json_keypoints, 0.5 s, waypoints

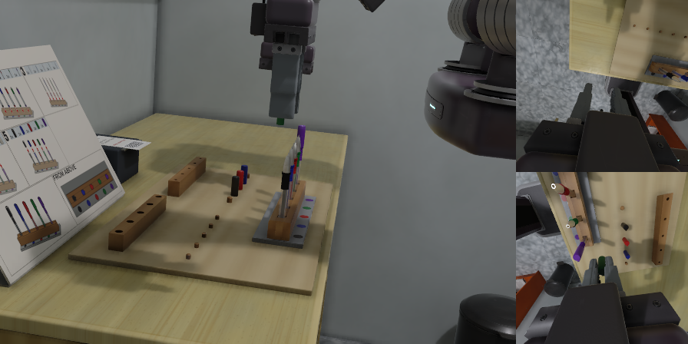R 404 -116 181, 1 -1 -100, 100 1 1, 14. L 346 320 256, -1 0 -100, 1 -100 0, 34. Base. Camera 256 1071 369, 15 -96 -25, -98 -17 9
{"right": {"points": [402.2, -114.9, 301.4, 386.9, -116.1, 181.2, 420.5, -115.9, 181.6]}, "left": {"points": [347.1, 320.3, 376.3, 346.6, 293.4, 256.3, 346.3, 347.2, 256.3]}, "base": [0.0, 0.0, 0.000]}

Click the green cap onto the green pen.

{"right": {"points": [362.0, -53.2, 322.8, 352.2, -53.0, 202.8, 372.2, -52.6, 202.9]}, "left": {"points": [346.6, 320.8, 376.4, 346.3, 293.8, 256.5, 346.0, 347.6, 256.4]}, "base": [0.1, 0.0, 0.000]}
